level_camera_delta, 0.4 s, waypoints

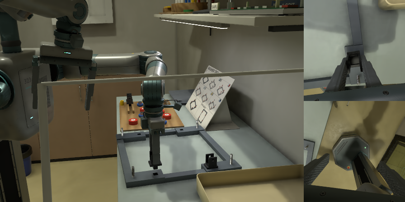R -257 239 777, -20 98 3, -91 -18 -36, 128. L -4 505 953, 0 100 0, 20 0 -98, 33. Base. Camera 594, -1 29 96, 100 3 0

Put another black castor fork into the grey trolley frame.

R500500500500500500500 L501517500500501500467 B500500500
